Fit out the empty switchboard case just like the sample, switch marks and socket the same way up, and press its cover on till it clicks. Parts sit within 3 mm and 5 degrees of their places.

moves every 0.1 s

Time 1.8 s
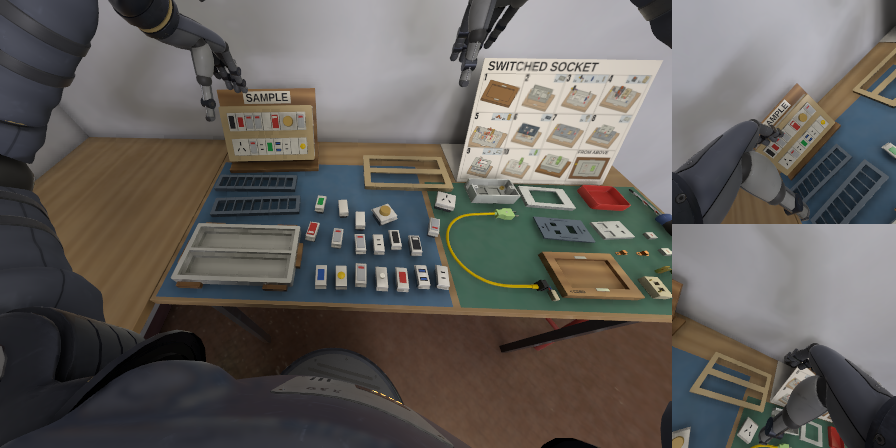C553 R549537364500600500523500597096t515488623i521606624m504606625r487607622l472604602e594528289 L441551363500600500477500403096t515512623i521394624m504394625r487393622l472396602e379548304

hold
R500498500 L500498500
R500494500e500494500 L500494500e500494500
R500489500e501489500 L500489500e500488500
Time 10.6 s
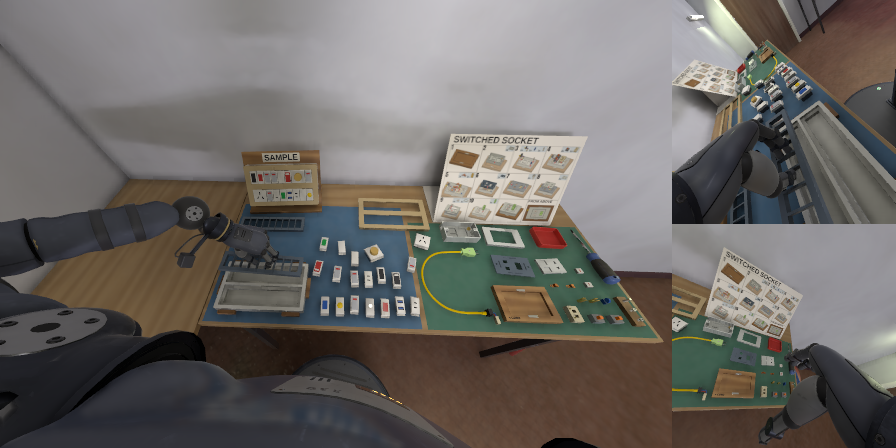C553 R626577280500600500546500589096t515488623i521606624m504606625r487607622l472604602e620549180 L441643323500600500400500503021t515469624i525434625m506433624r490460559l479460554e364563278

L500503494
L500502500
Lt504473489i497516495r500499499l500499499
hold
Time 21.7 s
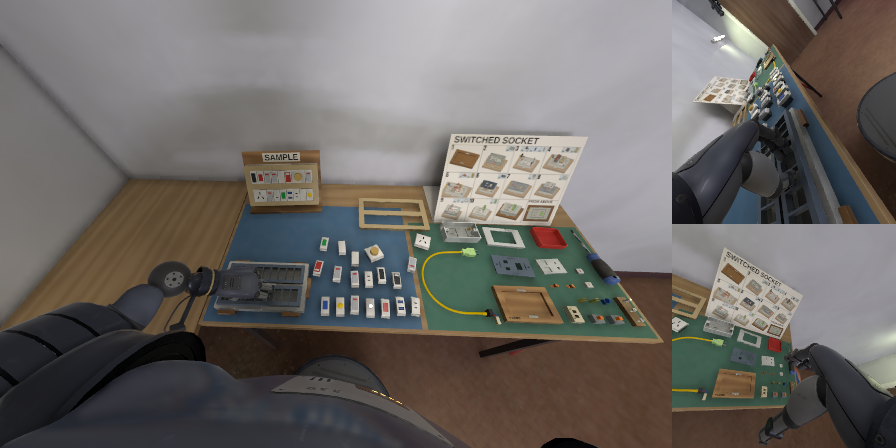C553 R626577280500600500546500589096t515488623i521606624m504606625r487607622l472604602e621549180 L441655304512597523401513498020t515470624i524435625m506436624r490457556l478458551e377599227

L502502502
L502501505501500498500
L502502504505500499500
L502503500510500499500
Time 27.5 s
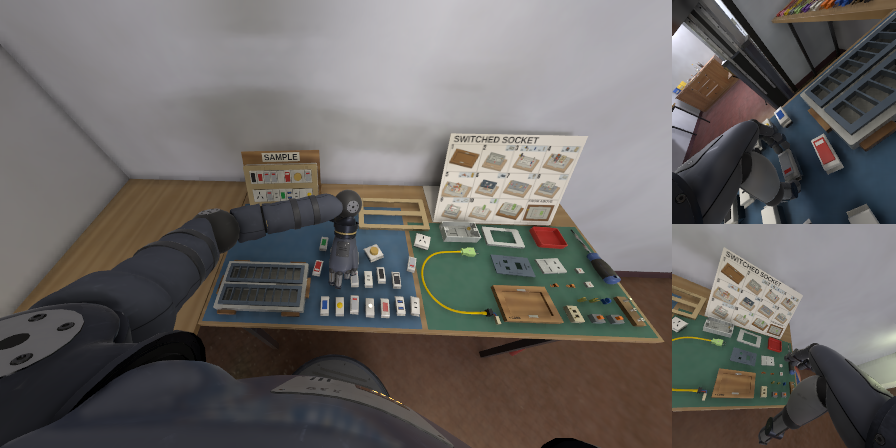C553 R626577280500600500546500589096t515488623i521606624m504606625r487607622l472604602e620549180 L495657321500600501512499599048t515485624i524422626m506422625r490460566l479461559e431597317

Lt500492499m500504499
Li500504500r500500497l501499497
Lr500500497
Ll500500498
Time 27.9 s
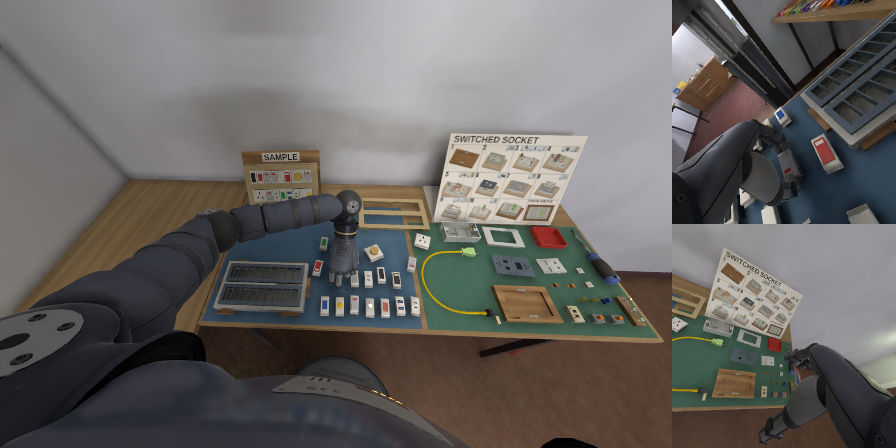C553 R626577280500600500546500589096t515488623i521606624m504606625r487607622l472604602e620549180 L495657321500600501512499599046t515483624i524423625m506423625r490460561l479460555e431597317

L500494500r500499497l500500498
L499482500
L493469500t500494500i500504500m500503500l500499498e489487506
L483461500500499500500m500504500r500499499e477475510
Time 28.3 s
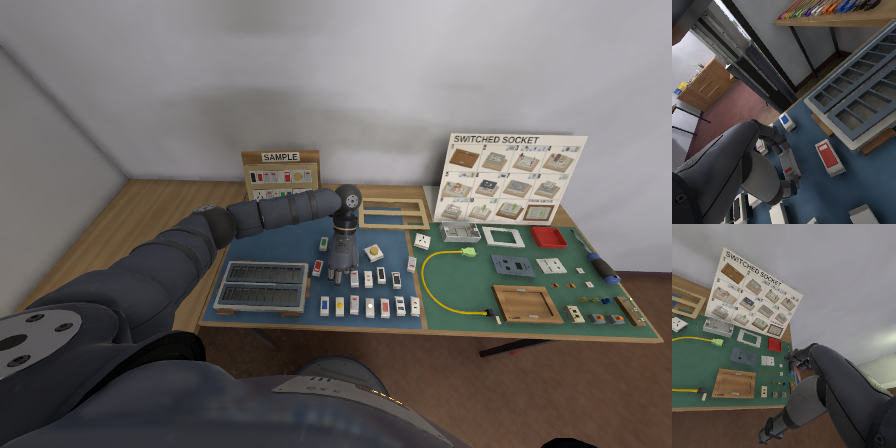C553 R626577280500600500546500589096t515488623i521606624m504606625r487607622l472604602e620549180 L495652321500600501512499599042t515481624i524424625m506424625r490459559l479460553e429594318

L469465499500497500500e464475506
L454479498499496500500t500493499i500504499m500505499r499499499e453483495
L448492498499496500500t500492499i500504499
L449500498499496500500
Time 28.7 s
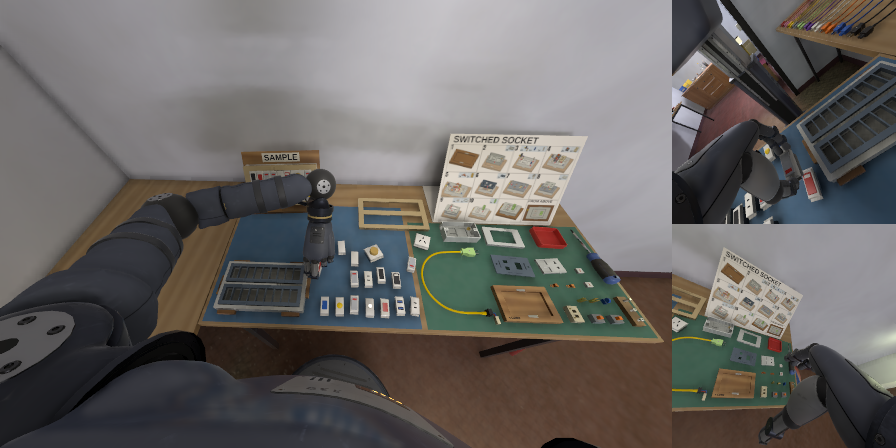C553 R626577280500600500546500589096t515488623i521606624m504606625r487607622l472604602e620549180 L477640321500600501507499600041t514481624i524426625m507425625r490458558l478459552e410586317

L460506498
L475512499500498501500
L489513500
L496508500
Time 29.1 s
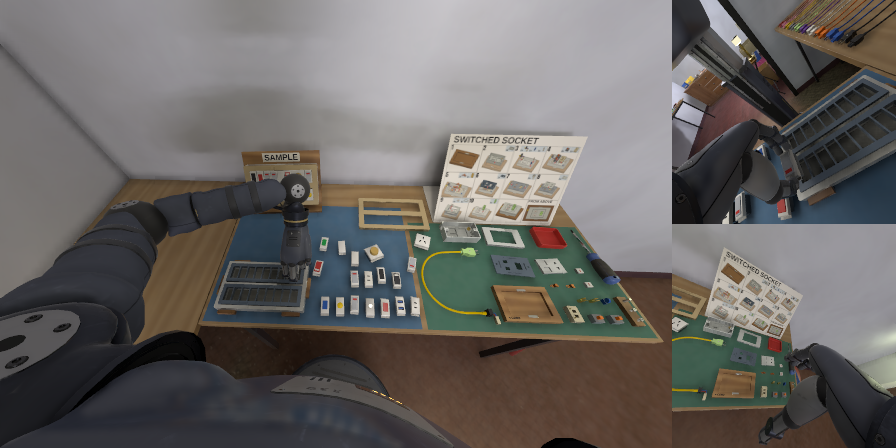C553 R626577280500600500546500589096t515488623i521606624m504606625r487607622l472604602e620549180 L465644321500600501503499600041t514481625i524426625m507425625r490458557l478459552e401586312

L499503500
L500501500
L500501500
hold
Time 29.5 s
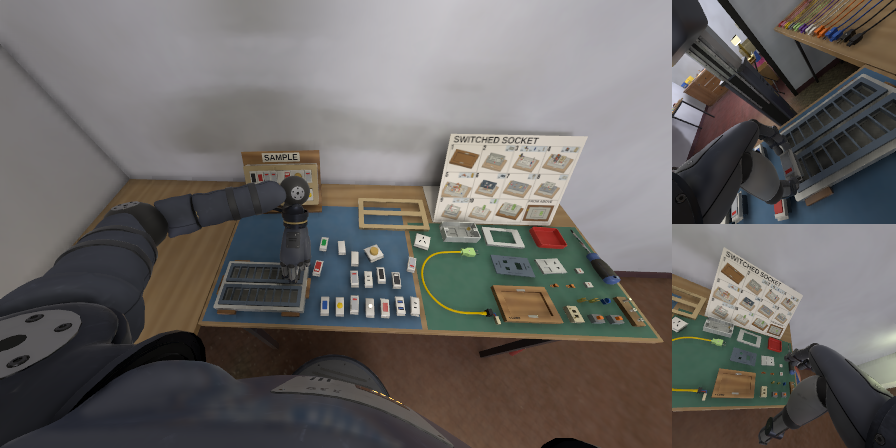C553 R626577280500600500546500589096t515488623i521606624m504606625r487607622l472604602e620549180 L465645321500600500503500600041t514481625i524426625m507425625r490458557l478459552e400586312

hold
L501505500498500498500t502492499r500499500
L501510501497499497500
L501511501
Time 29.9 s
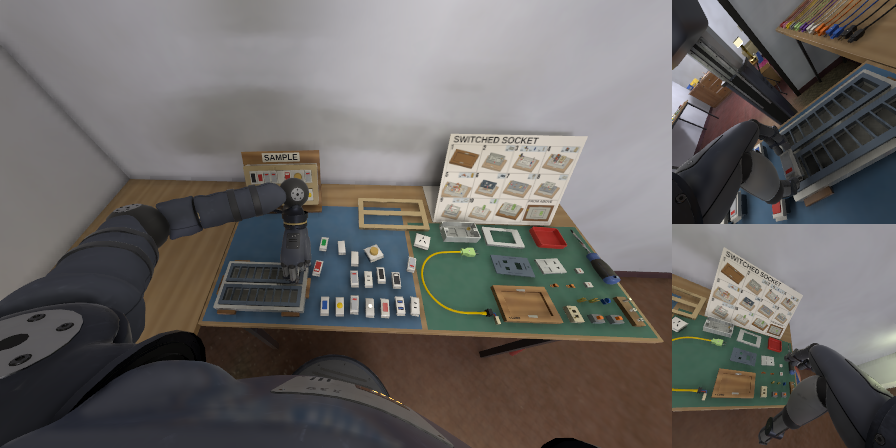C553 R626577280500600500546500589096t515488623i521606624m504606625r487607622l472604602e620549180 L465648321502600498503502600041t515481625i524426625m507425625r490458558l478459552e401587312

L500510500
L500511500500500499500
L500511500
L500507500
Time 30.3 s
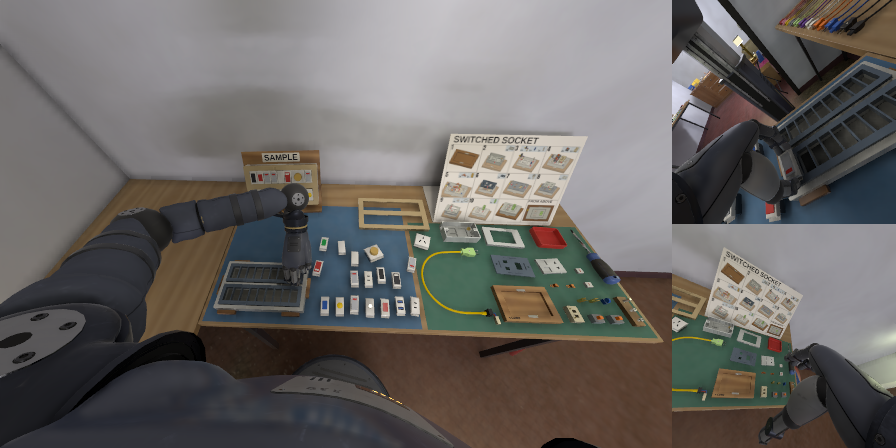C553 R626577280500600500546500589096t515488623i521606624m504606625r487607622l472604602e620549180 L465652321503600498503502600041t515481625i524426625m507425625r490457558l478459552e401589311

hold
hold
hold
L500503500t500496500i500502500m500502500
L500506500t499500500i500501500m500500501
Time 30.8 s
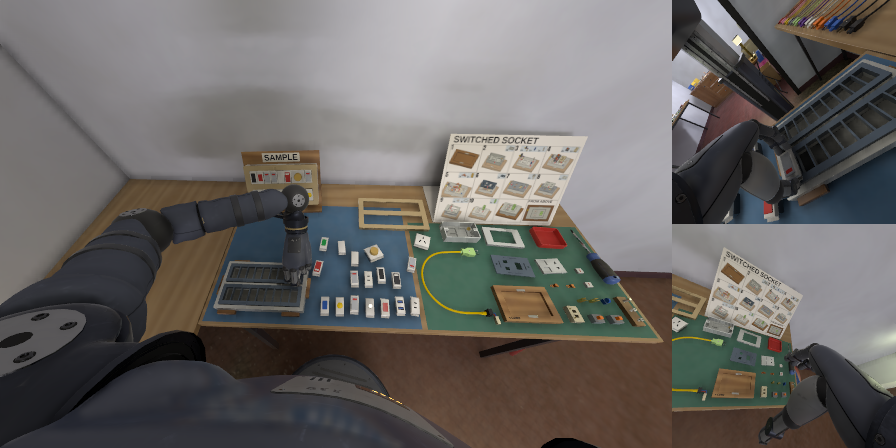C553 R626577280500600500546500589096t515488623i521606624m504606625r487607622l472604602e620549180 L465653321503600498503502600041t515482625i524426625m507425625r490457558l478459552e401590311

L500505500t500502500i500498500m500498500
L500500500t500503500i500497500m500497500
L501488500501500500500t500504500i500496500m500496499
L505476499502500500500t500505500i500495500m500496500r500500502l500500502
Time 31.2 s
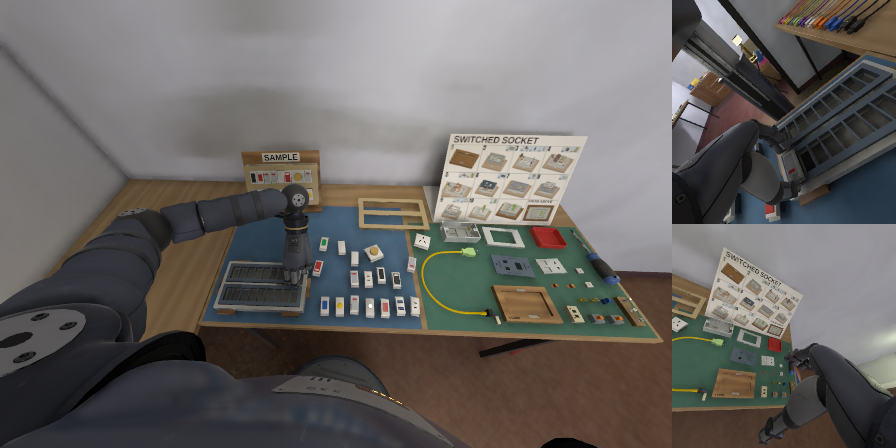C553 R626577280500600500546500589096t515488623i521606624m504606625r487607622l472604602e620549180 L465652321503600498503502600047t515484625i524423625m507422625r490457558l478459552e401589311

L524476498502500501500m500497500l500500503
L544483497t500502500r500503504l500501503e532500518
L557491497r500502504l500500503
L559496497500499501500r500500503l500500502
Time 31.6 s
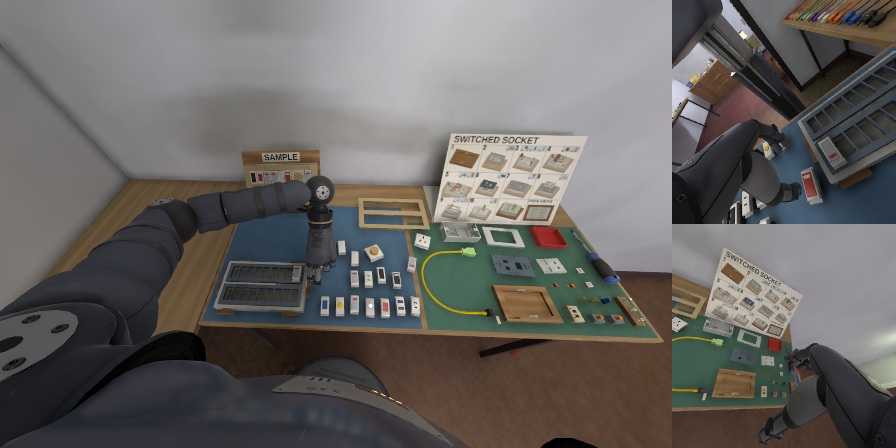C553 R626577280500600500546500589096t515488623i521606624m504606625r487607622l472604602e620549180 L481645320502600500503500600054t515488625i524419625m507420625r490460562l478460556e413589317

L559499496t500499500r500499503
L558500496r500500502l500500501
L555500496500500500500r500500502
L551500497l501500501
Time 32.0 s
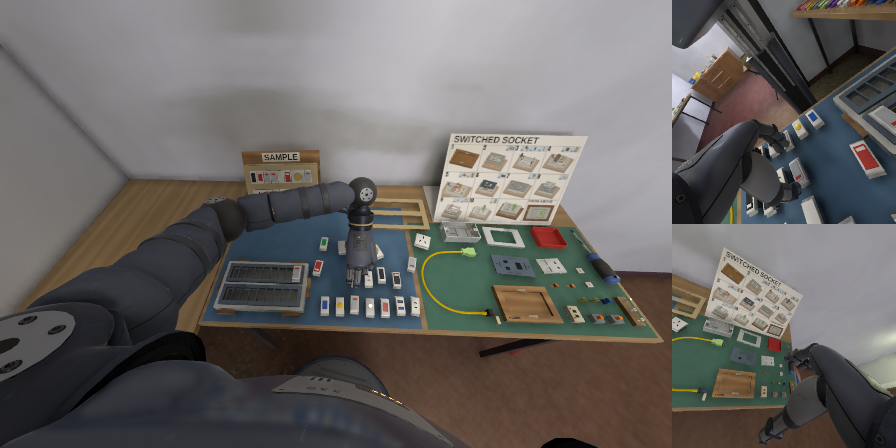C553 R626577280500600500546500589096t515488623i521606624m504606625r487607622l472604602e620549180 L508644318501600499502501600053t515487625i524419625m507419625r490459565l478459558e436592321

L540503498501500501500r500501501
L528505498r500501501
L514504499l500501501
L504502500500500499500
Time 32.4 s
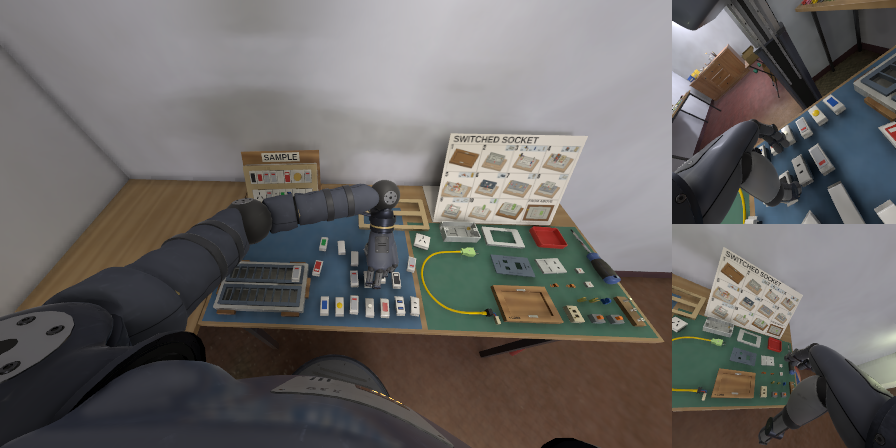C553 R626577280500600500546500589096t515488623i521606624m504606625r487607622l472604602e620549180 L519646317499600500502500600053t515487625i524419625m507419625r490460566l478460559e449592320

Le499497502
hold
L500499500l501500501
L500502499
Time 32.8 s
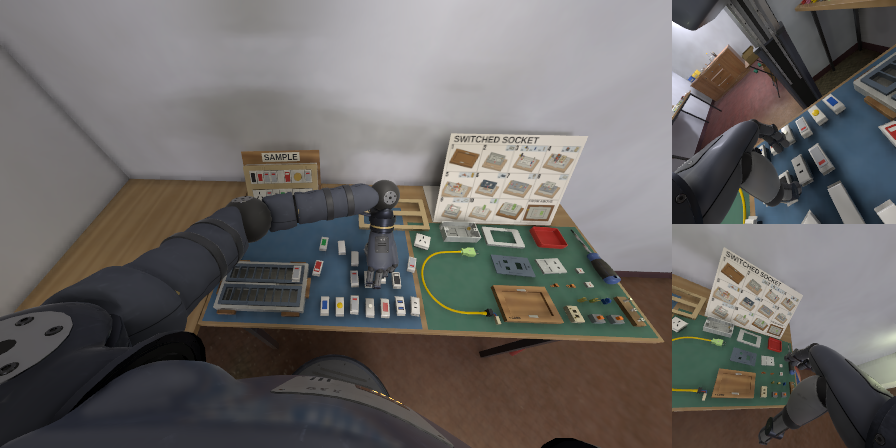C553 R626577280500600500546500589096t515488623i521606624m504606625r487607622l472604602e620549180 L519646317500600500502500600053t515487625i524419625m507419625r490460566l479461559e449591321

L499513499
L499525499
L499527499
L500521500
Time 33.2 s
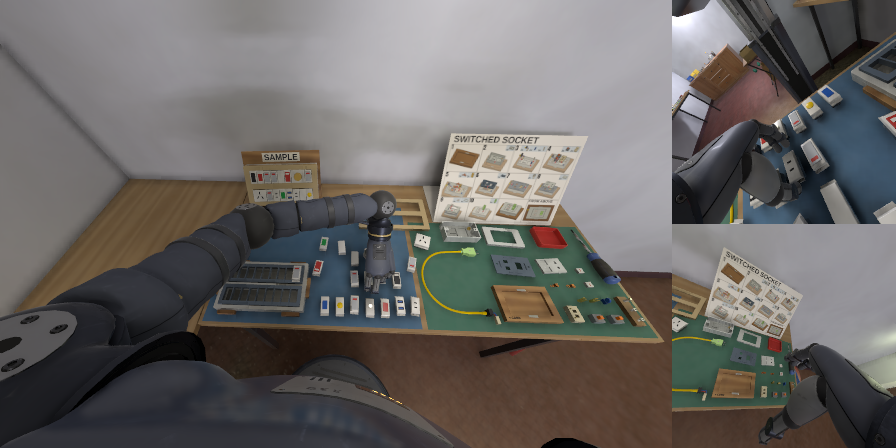C553 R626577280500600500546500589096t515488623i521606624m504606625r487607622l472604602e620549180 L518655317500600500502500600053t515487625i524419625m507419625r490460566l479460560e450595319

L500511500
L500504500
hold
hold
Lt500496500i499504500m500505500
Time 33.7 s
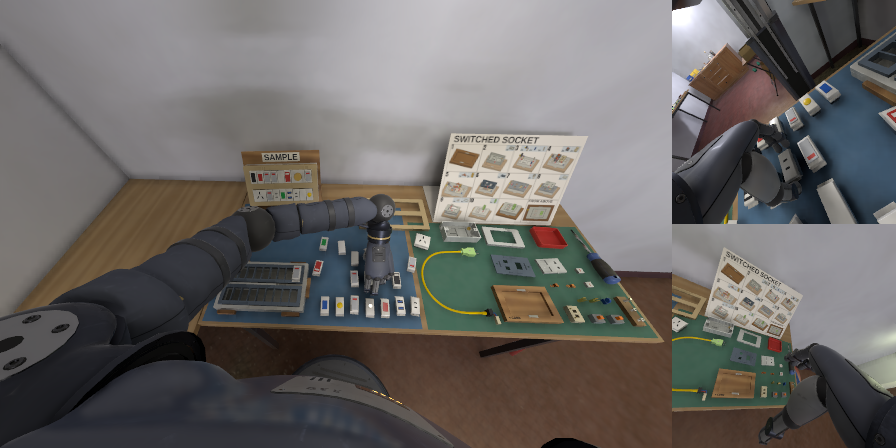C553 R626577280500600500546500589096t515488623i521606624m504606625r487607622l472604602e620549180 L519657317500600500502500600053t515487625i524419625m507419625r490460566l479460560e450596318

Lt500495500i499505500
Lt500495500i500505500m500505500
Lt500499500i500501500m500501500
Lt500495499i500501500m500503499r500500499l500500499
Lt500492499i500502500r500500497l500500497
hold
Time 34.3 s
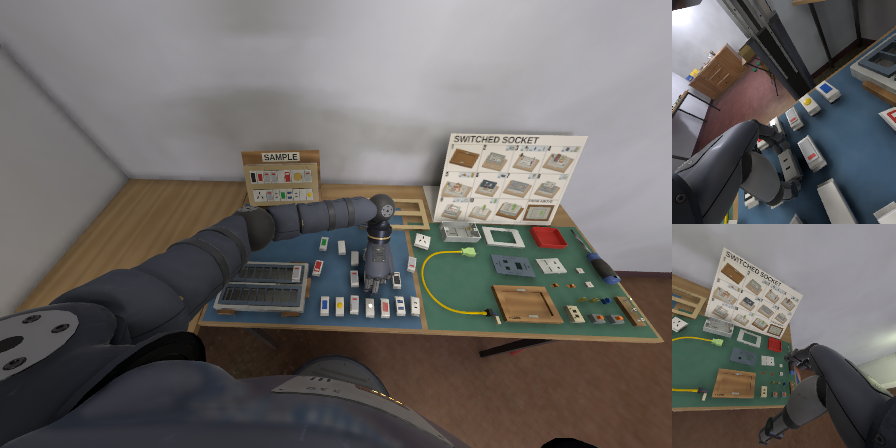C553 R626577280500600500546500589096t515488623i521606624m504606625r487607622l472604602e620549180 L519657317500600500502500600047t515485625i524422625m507423625r490460566l479460559e450596318

Lt501492499i500504499m499505499r500500497l501500497
Li499505499r500500497
Ll501499498
L500498500r500500497l500500498
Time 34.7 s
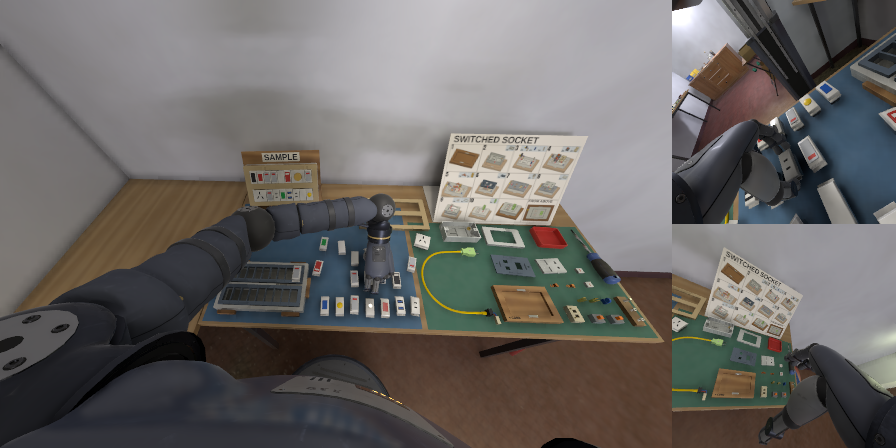C553 R626577280500600500546500589096t515488623i521606624m504606625r487607622l472604602e620549180 L519657317500600500502500600044t515483624i523424625m506424625r490460561l479460555e450596318

L499486500
L496472500t500493499i500503500m500503500r500499498l500499498
L481462497
L463463492e457488508
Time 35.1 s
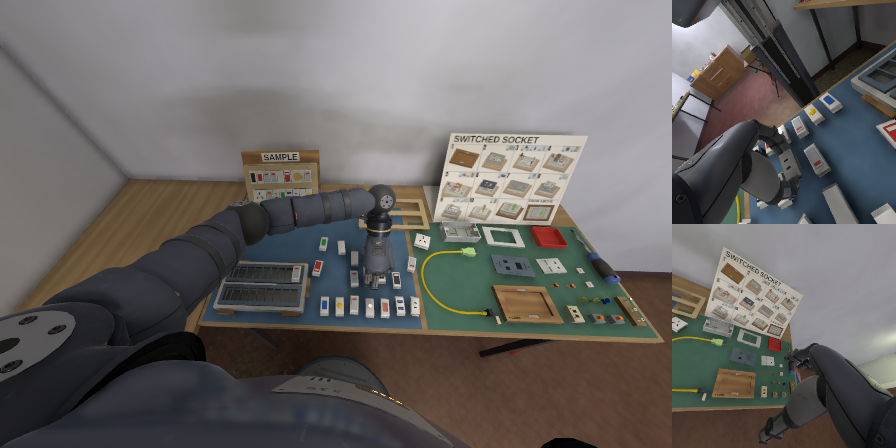C553 R626577280500600500546500589096t515488623i521606624m504606625r487607622l472604602e620549180 L515647316500600500502500600041t515481624i523425625m506425625r490460559l479459553e445593320

L447474490500501500500i500504500m500504499r500499499
L439488488
L436497487
L436499487r500499499
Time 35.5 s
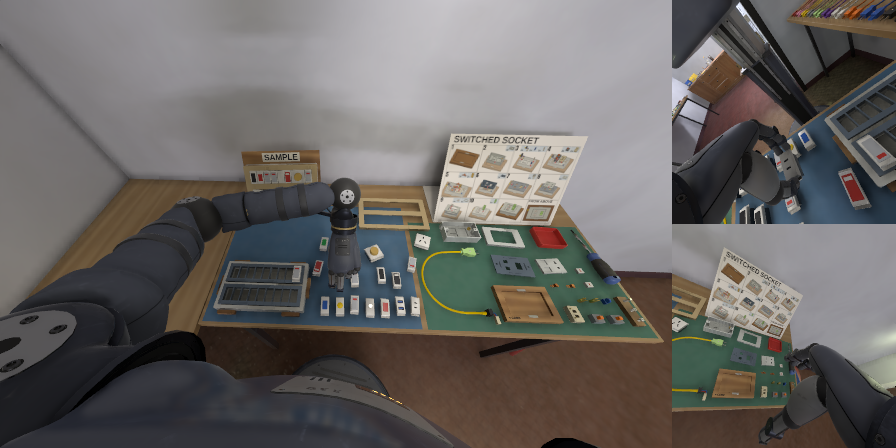C553 R626577280500600500546500589096t515488623i521606624m504606625r487607622l472604602e620549180 L492640312501600501503499600041t515481624i524426626m506426625r490459558l479459553e420590319

L436501487
L436501487e442486477
L439502488499501501500e446483475
L445503489
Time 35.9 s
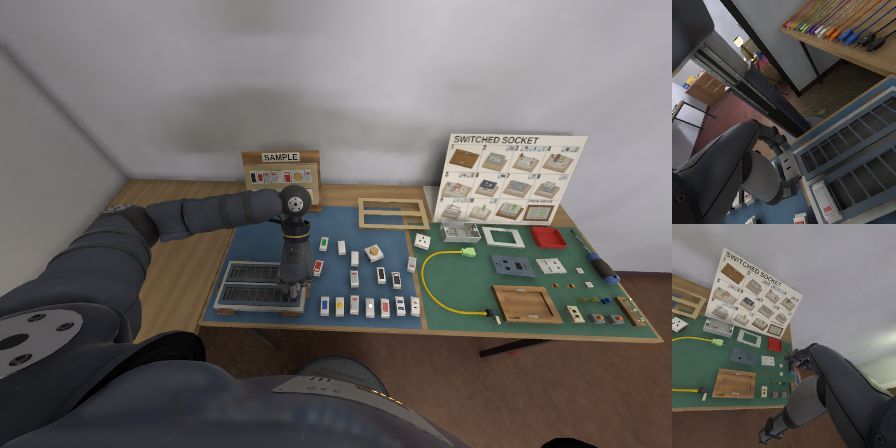C553 R626577280500600500546500589096t515488623i521606624m504606625r487607622l472604602e620549180 L468640307500600501503499600041t515481624i524426626m506426625r490458558l479459553e395585309

L461509492
L477514496
L490512498
L497506500500500500500
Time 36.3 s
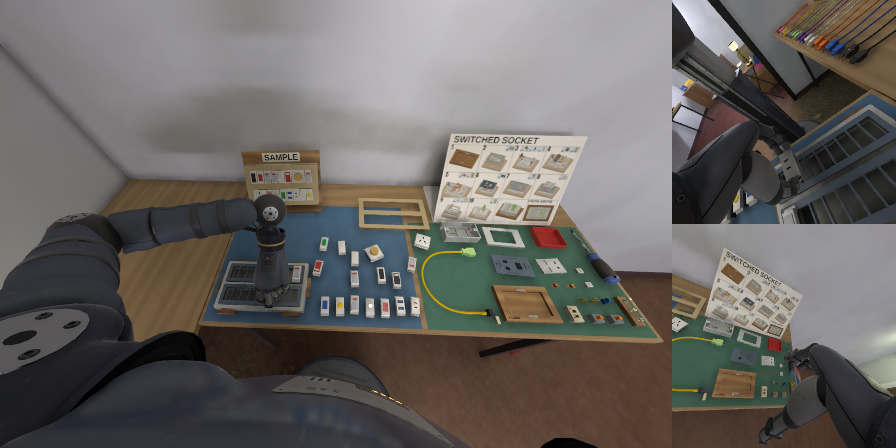C553 R626577280500600500546500589096t515488623i521606624m504606625r487607622l472604602e620549180 L453644304500600500504500600041t515481624i524426626m506426625r490458557l479459553e386583303

hold
L500501500
hold
hold
hold
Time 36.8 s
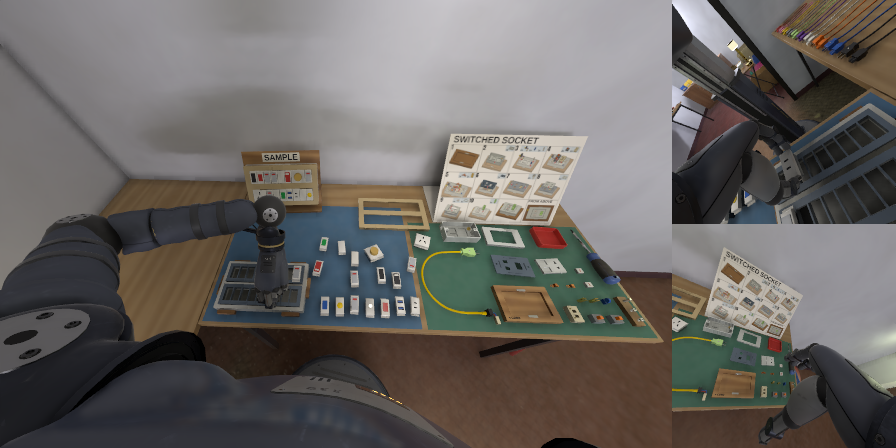C553 R626577280500600500546500589096t515488623i521606624m504606625r487607622l472604602e620549180 L453645304500600500504500600041t515481624i524426626m506426625r490458557l479459553e386583302

L500505501498501499500
L500510501497502498500
L500511501
L500510500
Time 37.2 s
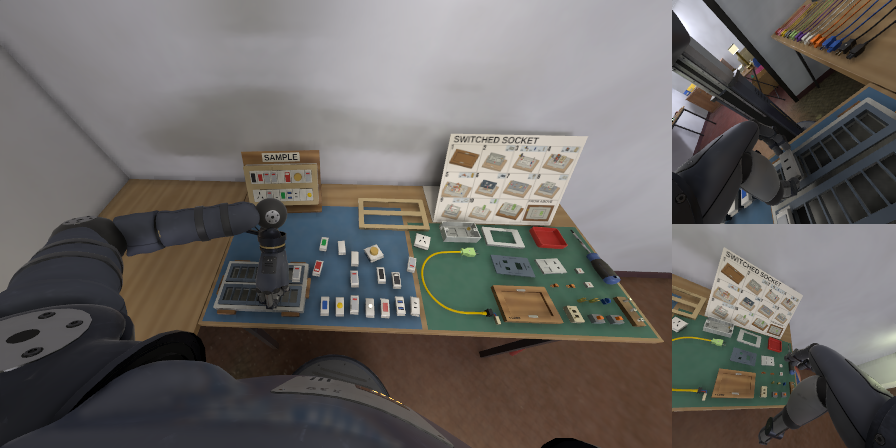C553 R626577280500600500546500589096t515488623i521606624m504606625r487607622l472604602e620549180 L453649305502600497505503600041t515481624i524426626m506426625r490458557l479459553e387585302

L500511500
L500511500
L500506500
L500502500
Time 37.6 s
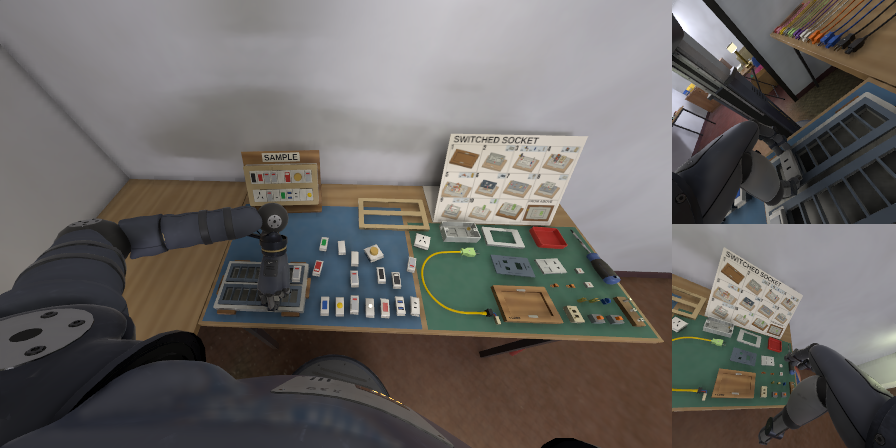C553 R626577280500600500546500589096t515488623i521606624m504606625r487607622l472604602e620549180 L453652305502600497505503600041t515481624i524426626m506426625r490458557l479459553e387586302

hold
hold
L500503500t501495499i500503499m500503499
L500507500t500498500i500501500m500501500
Lt500501500i500499500m500499500
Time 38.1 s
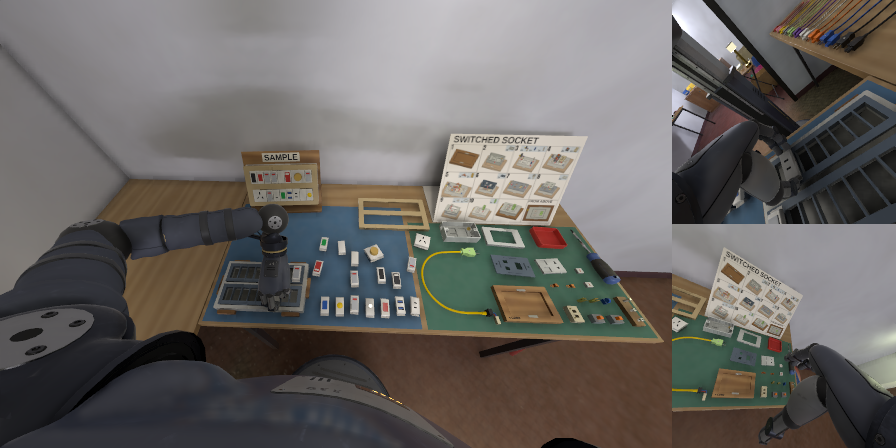C553 R626577280500600500546500589096t515488623i521606624m504606625r487607622l472604602e620549180 L453654305502600498505502600041t515482624i524426625m506426625r490458557l479459553e388587302

L500499499t500502500i500497500m500497500
L503485499501500500500t500503500i500496500m500496500
L509474499502500500500t500504500i500495500m500495500
L530476497502500500500i500496500m500496500r500501504l500502502
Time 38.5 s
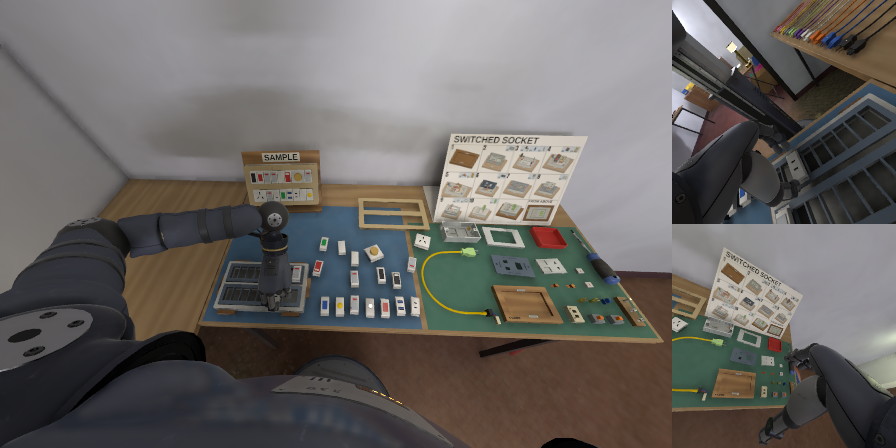C553 R626577280500600500546500589096t515488623i521606624m504606625r487607622l472604602e620549180 L454650304502600498505501600047t515484624i524422625m506422625r490458557l479459553e388585303

L552485494501501500500l500501504e537512525
L564493493l500501503
L566497494500501501500r500500502
L565499493r500500502l500500502
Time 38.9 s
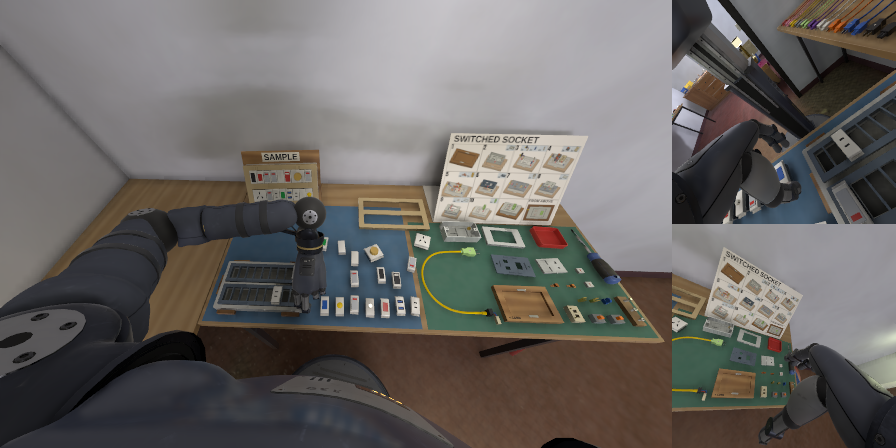C553 R626577280500600500546500589096t515488623i521606624m504606625r487607622l472604602e620549180 L479644302501600500507500600053t515487624i524419625m506419625r490459562l478460556e407592313

L565500492
L565500492500501500500r500500502
L564500493r500500502l500500502
L563500493e562501503
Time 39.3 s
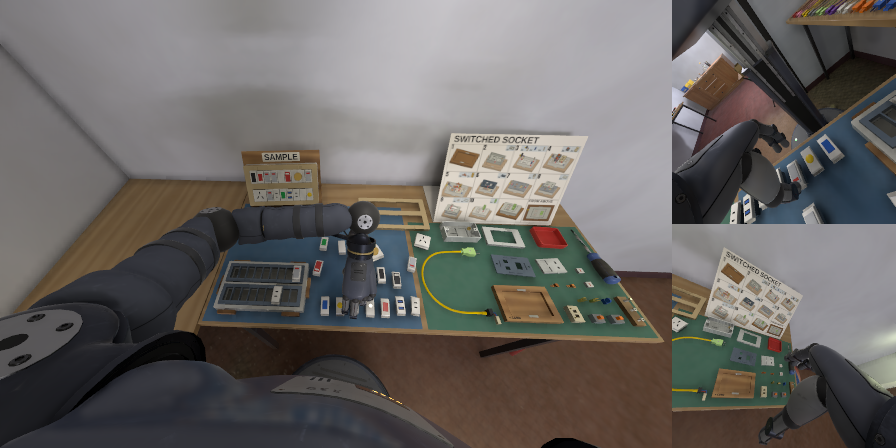C553 R626577280500600500546500589096t515488623i521606624m504606625r487607622l472604602e620549180 L506644299500600499508501600053t515487624i524419625m506419625r490459564l478460558e435597318

L558500493r500500502e558497500
L546503495501501500500r500501501l501501501
L532505496
L517504498
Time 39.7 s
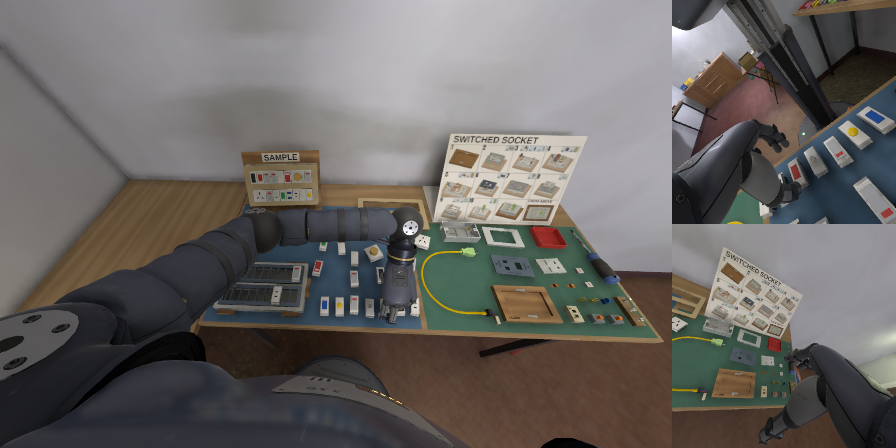C553 R626577280500600500546500589096t515488623i521606624m504606625r487607622l472604602e620549180 L525645296499600500509500600053t515487624i524419625m506419625r490460566l479461560e455596317

hold
hold
hold
hold
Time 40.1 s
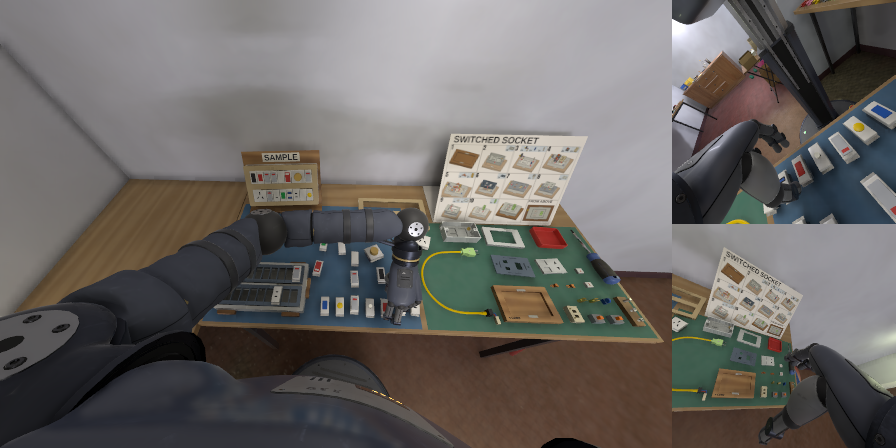C553 R626577280500600500546500589096t515488623i521606624m504606625r487607622l472604602e620549180 L528646296500600500509500600053t515487624i524419625m506419625r490460566l479461560e457596316

hold
L500513500500499500500
L499526500500498500500
L499528499
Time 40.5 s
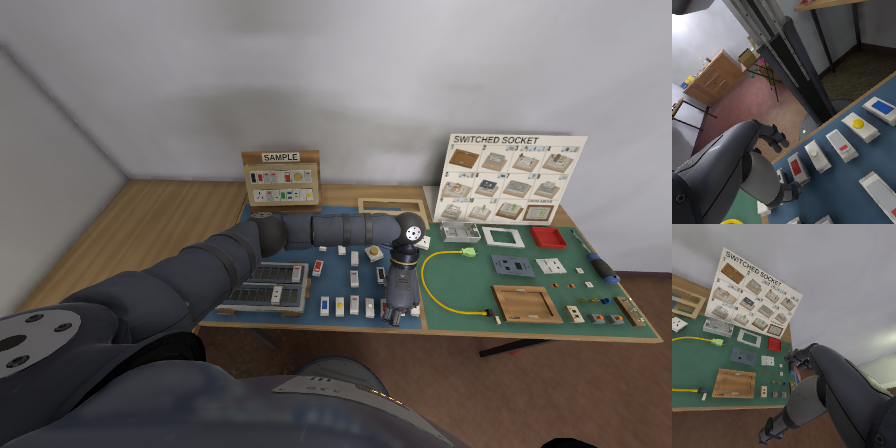C553 R626577280500600500546500589096t515488623i521606624m504606625r487607622l472604602e620549180 L528651296500600500507500600053t515487624i524419625m506419625r490460566l479461560e456598315

L500521500
L500512500
hold
hold
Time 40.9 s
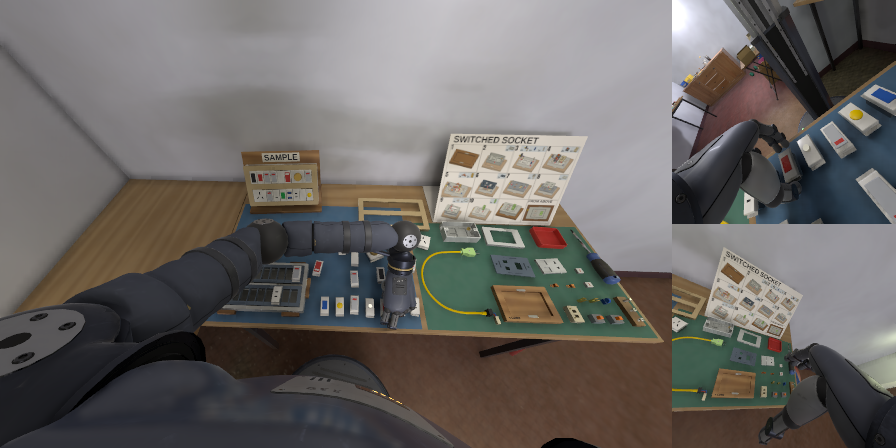C553 R626577280500600500546500589096t515488623i521606624m504606625r487607622l472604602e620549180 L528657296500600500507500600053t515487624i524419625m506419625r490460566l479461560e457600313

L499500500
hold
hold
Lt500495500i500505500m500505500
